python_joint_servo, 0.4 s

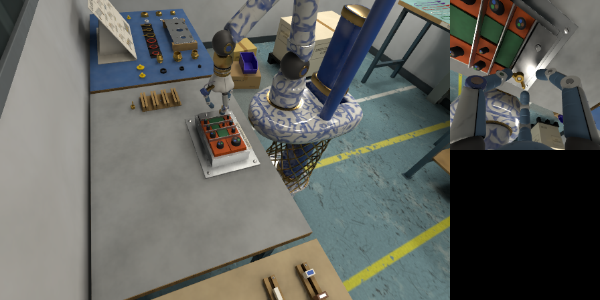R joints -13 4 -7 129 0 47 95, 378 34 94, 0 0 -100, 1 -100 0, 46, tips 0 -33 147, 26 14 147, -26 15 146. Torso joints 529. Base. Camera 641 720 705, -26 -59 -77, -94 33 7
arm.servo_j([-0.229, 0.077, -0.127, 2.254, 0.009, 0.815, 1.657])
arm.gripper.move(0.046)
arm.move_thumb(0.000, -0.033, 0.147)
arm.move_index(0.026, 0.014, 0.147)
arm.move_middle(-0.026, 0.015, 0.146)
torso.move(0.529)
base.move(0.000, 0.000, 0.000)

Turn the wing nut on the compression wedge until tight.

arm.servo_j([-0.235, 0.020, -0.122, 2.256, -0.001, 0.867, 1.680])
arm.gripper.move(0.045)
arm.move_thumb(0.000, -0.031, 0.146)
arm.move_index(0.025, 0.014, 0.146)
